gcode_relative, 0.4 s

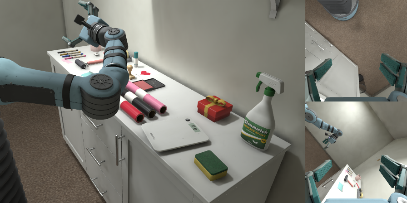R 441 -286 379, 57 82 7, 48 -40 78, 120. L 552 212 105, 0 0 -100, 0 100 0, 120. Camera -388 -675 570, 86 10 -49, 15 -99 5

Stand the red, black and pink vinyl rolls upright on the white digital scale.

T1 G91 G1 X101.3 Y-122.5 Z-28.9 A87.0 B26.6 C16.9 S120.0
T2 G91 G1 X0.3 Y-0.3 Z-0.2
